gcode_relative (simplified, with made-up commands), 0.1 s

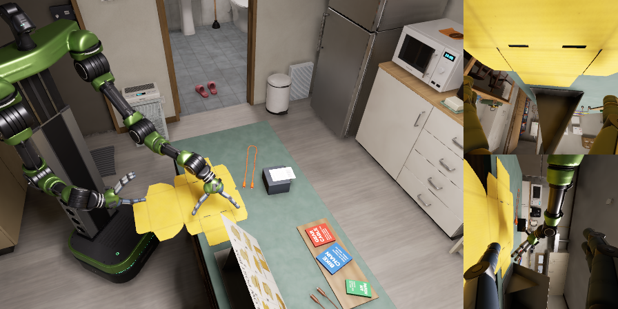R 480 -94 1005, 61 79 6, -17 6 98, 126, tips 0 -75 146, 12 74 147, -12 74 147. L 817 -5 901, 35 -57 -75, 82 57 -5, 126, tips 0 101 129, 12 -100 131, -12 -100 131. Base. Camera 1250 -735 2064, -31 65 -69, 91 41 -2

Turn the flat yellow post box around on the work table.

G4 P0
